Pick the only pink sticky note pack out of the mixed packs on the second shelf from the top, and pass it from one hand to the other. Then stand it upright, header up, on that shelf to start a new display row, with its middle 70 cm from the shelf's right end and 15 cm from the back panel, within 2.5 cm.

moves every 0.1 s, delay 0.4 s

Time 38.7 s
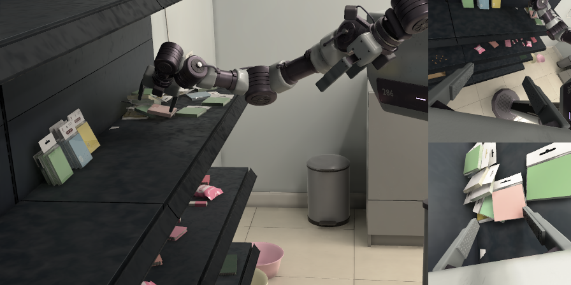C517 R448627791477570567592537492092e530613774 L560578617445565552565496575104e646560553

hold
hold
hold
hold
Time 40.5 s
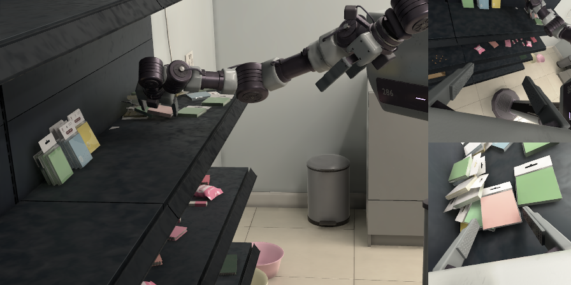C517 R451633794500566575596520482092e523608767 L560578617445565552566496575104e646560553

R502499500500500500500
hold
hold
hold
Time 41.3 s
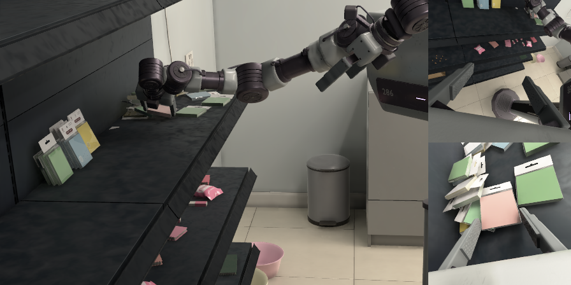C517 R451634794500566575596520482079e523608767 L560578617445565552565496575104e646560553

R502497496
R501496493
R501495491
R501494490500499500500
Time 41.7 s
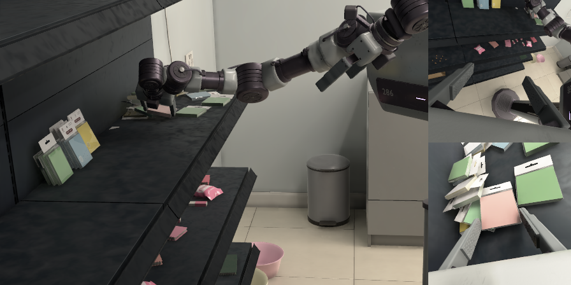C517 R451634794500566575596520482078e523608767 L560578617445565552566496575104e646560553

R500494490
R500496493
R501497496
R501498498
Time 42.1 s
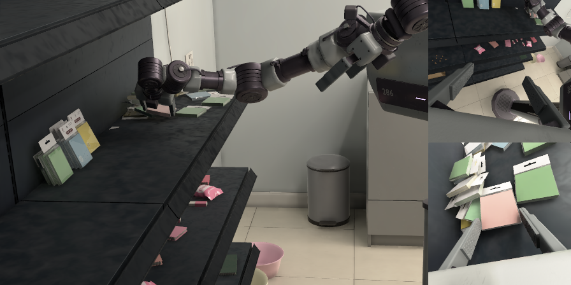C517 R450633791500566575596520482078e522608766 L560578617445565552566496575104e646560553

hold
hold
hold
hold
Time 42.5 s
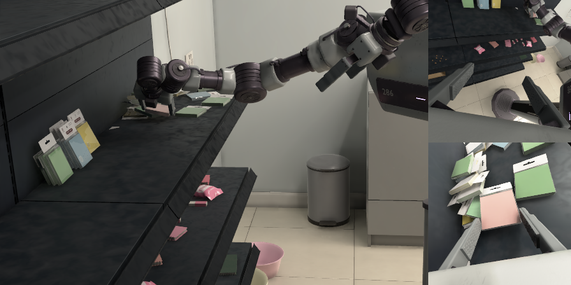C517 R450631789500566575597520483078e522608764 L560578617445565552565496575104e646560553

R500497493501498502500
R496495485502495503500
R489491473503491504500
R483488463504487505500
R479486455504485507500
R478486452505483508500
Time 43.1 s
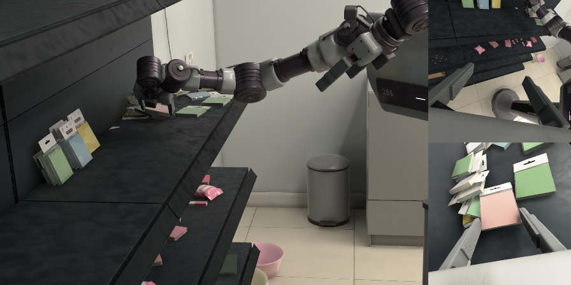C517 R449631787497565576597521485078e522608764 L560578617445565552566496575104e646560553

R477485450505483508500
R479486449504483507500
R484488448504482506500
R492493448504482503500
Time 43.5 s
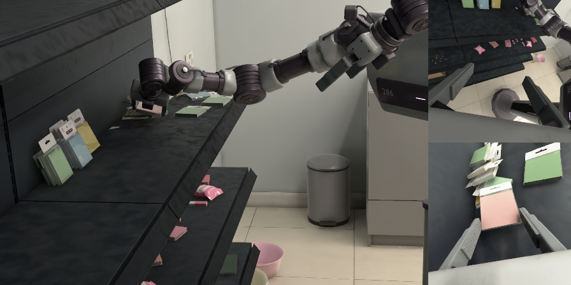C517 R443627774481561577596528501078e520608761 L560578617445565552565496575104e646560553

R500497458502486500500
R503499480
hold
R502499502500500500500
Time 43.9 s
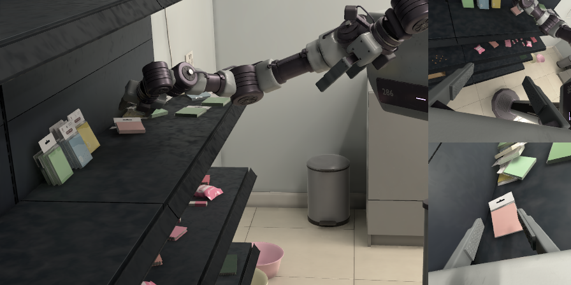C517 R434622750454552572588537530069e517608754 L560578617445565552566496575104e646560553

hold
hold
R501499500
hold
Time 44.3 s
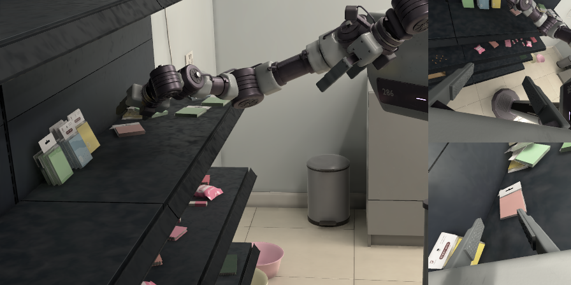C517 R434622742448552568585536538069e517609753 L560578617445565552566496575104e646560553

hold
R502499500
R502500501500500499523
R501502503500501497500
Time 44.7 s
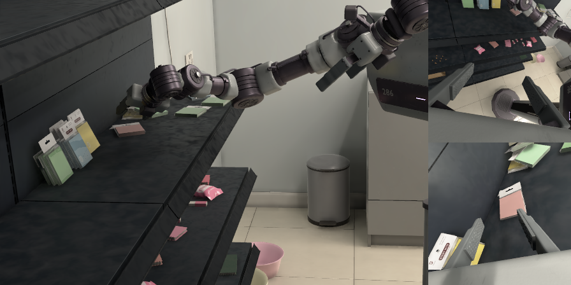C517 R434622742448552568585536538069e517609753 L560578617445565552565496575104e646560553

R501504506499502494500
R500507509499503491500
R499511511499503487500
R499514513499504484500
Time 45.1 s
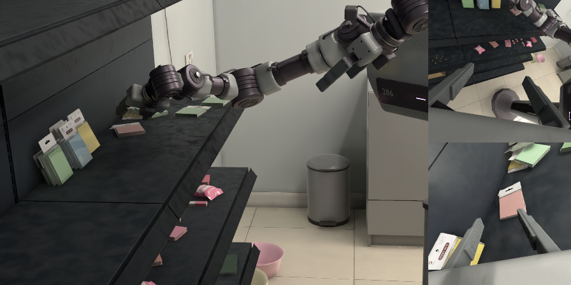C517 R434622742449552568586535538073e517609753 L560578617445565552566496575104e646560553

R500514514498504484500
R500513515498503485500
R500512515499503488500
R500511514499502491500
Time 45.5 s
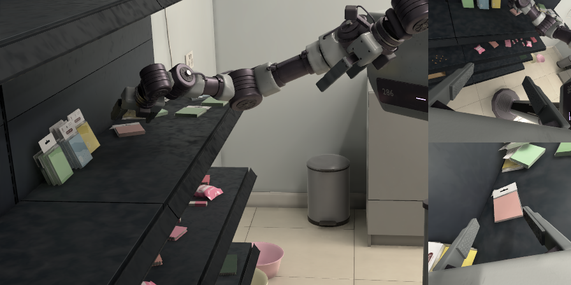C517 R433627747463561570593519533092e515609747 L560578617445565552565496575104e646560553

R500510512500501495500
R500509509
R500508506500500500500
R501506503
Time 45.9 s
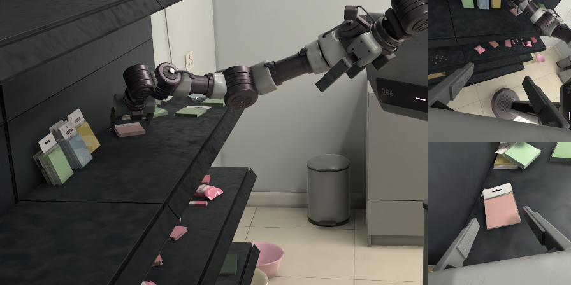C517 R432632752477567570596502528092e513606743 L560578617445565552565496575104e646560553

R502503501
hold
hold
R502499500500500500477
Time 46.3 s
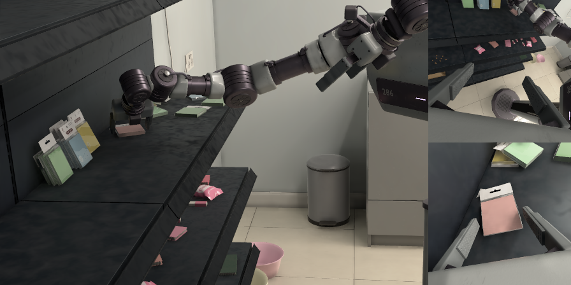C517 R431636756480568570596500528092e513605742 L560578617445565552565496575104e646560553

hold
hold
R502498500
hold
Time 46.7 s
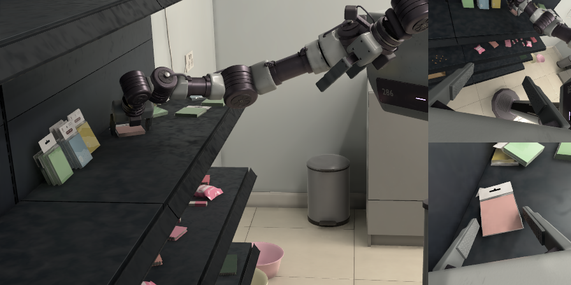C517 R431637756480568570596500528092e513605742 L560578617445565552565496575104e646560553

hold
hold
R503497499
R503494499
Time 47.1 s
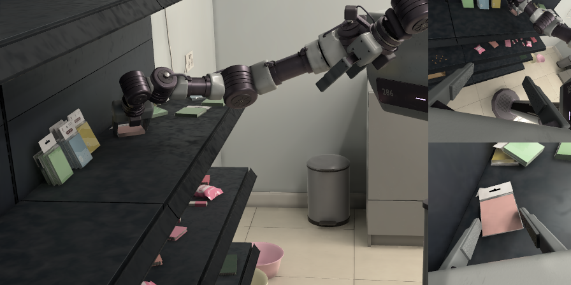C517 R431637756480568570596500528078e513605742 L560578617445565552566496575104e646560553

R503491497
R504489496
R504488495
R504488496
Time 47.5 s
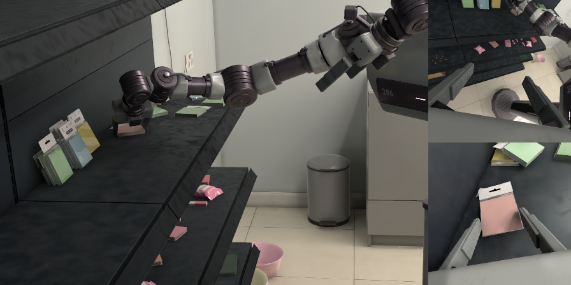C517 R431636756480568570596500528078e513605742 L560578617445565552566496575104e646560553

R504491498
R503494499
hold
hold
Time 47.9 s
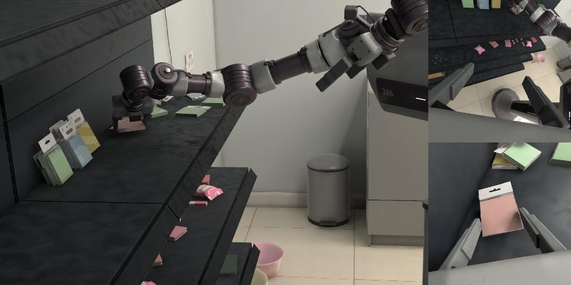C517 R432632754480568570596500528078e512604742 L560578617445565552566496575104e646560553

hold
hold
hold
R504498499
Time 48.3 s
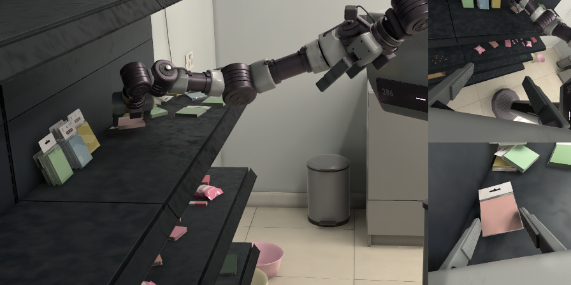C517 R432631754480568570596500528078e512604742 L560578617445565552566496575104e646560553

hold
R504498500
hold
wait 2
R503497494500498502500
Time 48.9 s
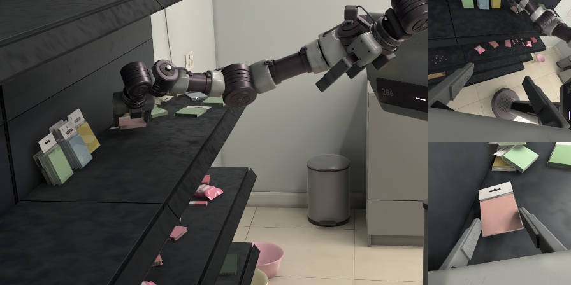C517 R433631754480568570596500528078e513604742 L560578617445565552566496575104e646560553

R506496486499496503500
R510494473499492505500
R512492462498488507500
R514491452498486509500
R516490449498485510500
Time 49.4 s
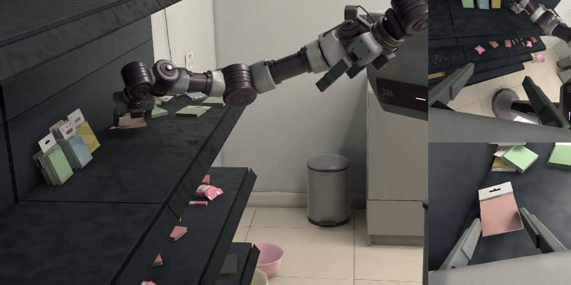C517 R433630752477568570595501530078e514606743 L560578617445565552566496575104e646560553

R516490448498485510500
R516491447497484509500
R516493447498484507500
R515495447500484504500
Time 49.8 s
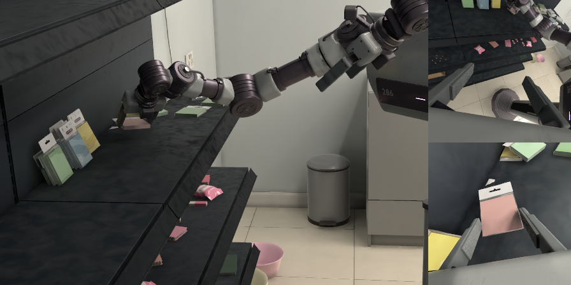C517 R437628739462567563590510543078e517613743 L560578617445565552566496575104e646560553

R515500446502484501500e500506481
R514503446503484498500e500505477
R514506447504484496500
R514507446504483495500
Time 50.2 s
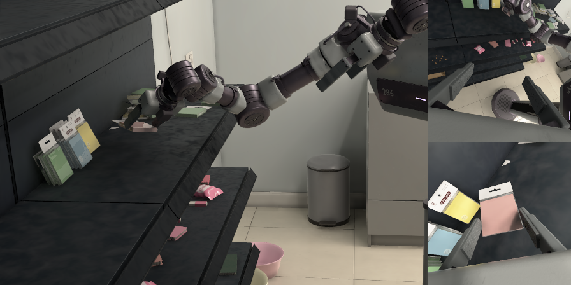C517 R443625717441563550576523561078e520620741 L560578617445565552566496575104e646560553

R514507447505483496500
R515507446505483496500
R515507447505484495500
R515507447505484495500
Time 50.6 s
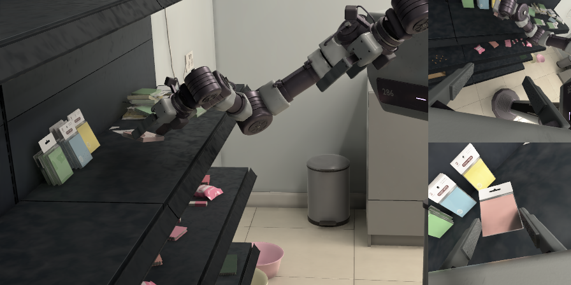C517 R449626695432562538560519578078e521623732 L560578617445565552566496575104e646560553

R514507449505484495500
R514509452504485496500
R511510465503489497500
R508511477502492498500
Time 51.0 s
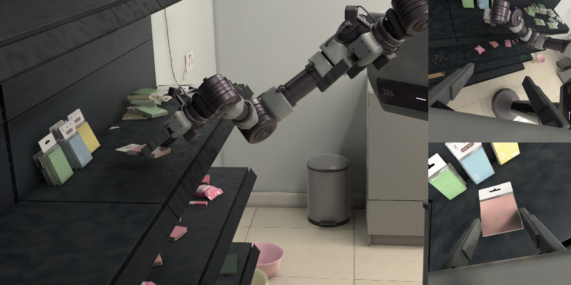C517 R456630670428565525539507592078e523625716 L560578617445565552565496575104e646560553

R504511489
R502510497
R500506502
R501503502
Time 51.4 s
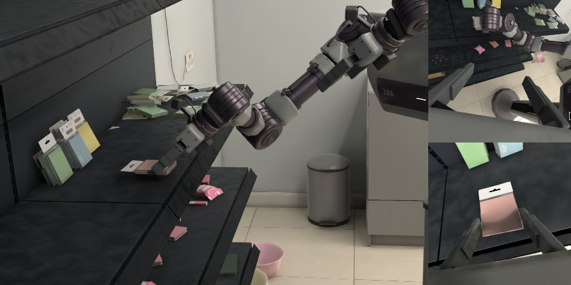C517 R461633653428567516522501597078e525626708 L561578617445565552565496575104e646560553

R501501502
hold
hold
R500501502500500500516
